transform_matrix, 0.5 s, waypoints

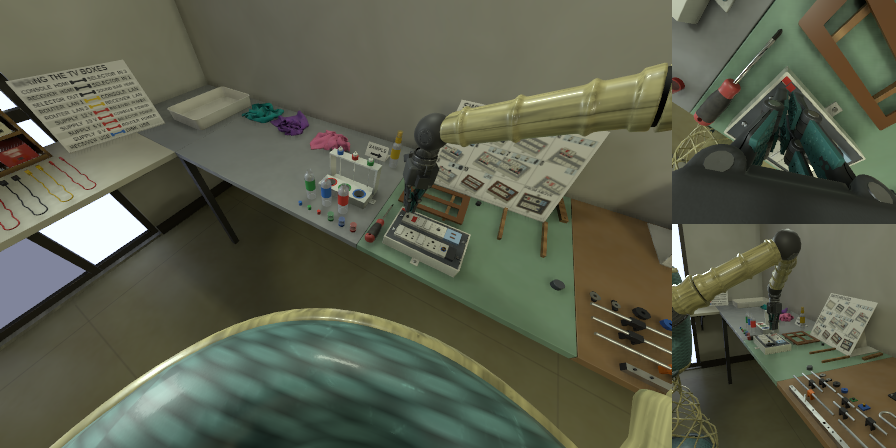R 677 -44 88, -8 -2 -100, 27 -96 0, 4. Base. Camera 123 23 603, 60 20 -77, 31 -95 0
matrix: 0.960 0.269 -0.083 0.677 0.268 -0.963 -0.019 -0.044 -0.085 -0.005 -0.996 0.088; gripper: 0.004
base: 0.000 0.000 0.000

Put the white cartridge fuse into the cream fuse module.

matrix: 0.960 0.268 -0.083 0.677 0.268 -0.963 -0.019 -0.044 -0.085 -0.004 -0.996 0.080; gripper: 0.000
